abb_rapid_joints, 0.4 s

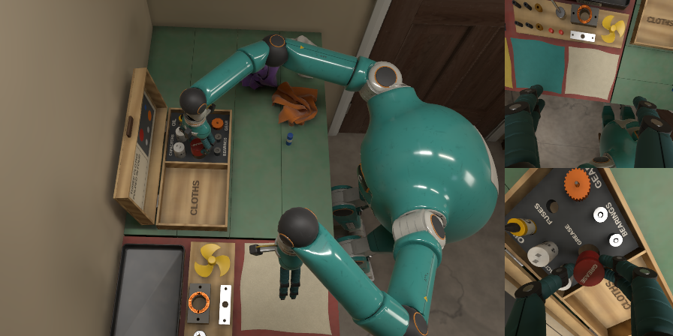R joints 123 51 -75 67 95 -95 -99, 643 -151 843, 0 -1 -100, -80 60 -1, 34, tips 0 -27 145, 12 22 146, -12 26 146. L joints 165 86 -94 94 -57 115 -44, 445 297 1095, 0 0 -100, 0 -100 0, 126, tips 0 75 145, 12 -74 147, -12 -74 147. Torso joints 308. Base. Camera 577 559 2126, -7 -43 -90, -100 7 4
T_ROB_R: MoveAbsJ [122.5,50.5,-75.4,66.6,95.3,-94.6,-99.2], vmax, fine, tool0;
T_ROB_R: g_MoveTo 34.5;
T_ROB_R: Set_thumb [0.0,-27.4,145.0];
T_ROB_R: Set_index [11.5,22.2,146.0];
T_ROB_R: Set_middle [-11.5,26.1,146.5];
T_ROB_L: MoveAbsJ [165.4,86.3,-94.3,93.5,-57.0,115.5,-44.1], vmax, fine, tool0;
T_ROB_L: g_MoveTo 126.1;
T_ROB_L: Set_thumb [0.0,75.1,145.4];
T_ROB_L: Set_index [11.5,-74.1,146.5];
T_ROB_L: Set_middle [-11.5,-74.1,146.5];
Set_torso [308.1];
Set_base [0.0,0.0,0.0];

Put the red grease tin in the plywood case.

T_ROB_R: MoveAbsJ [121.3,50.9,-75.4,67.5,94.8,-93.6,-99.1], vmax, fine, tool0;
T_ROB_R: g_MoveTo 19.7;
T_ROB_R: Set_thumb [0.0,-8.6,139.1];
T_ROB_R: Set_index [11.5,9.1,141.9];
T_ROB_R: Set_middle [-11.5,10.8,142.4];
Set_base [0.0,-0.2,0.0];
